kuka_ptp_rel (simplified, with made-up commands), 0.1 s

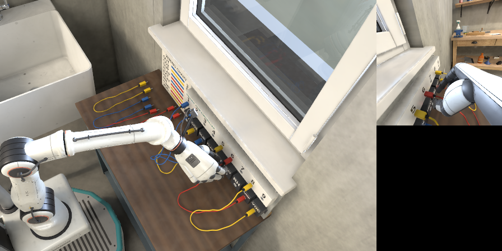R joints 18 3 92 -52 52 92, 682 -288 194, 64 -3 -77, -4 -100 0, 9, tips 21 45 177, 22 88 178, 9 62 105, -14 57 94, -30 56 85. Torso joints 179. Base. Camera 226 -631 1248, 35 43 -83, 83 -56 7

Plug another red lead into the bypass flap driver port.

PTP_REL {A1 -0.34, A2 -1.27, A3 0.43, A4 -0.05, A5 1.04, A6 -0.65}
GRIP(13.0)
SET_thumb({thumb_x -0.1, thumb_y -1.5, thumb_z 0.0})
SET_index({index_x 0.2, index_y 1.4, index_z 0.0})
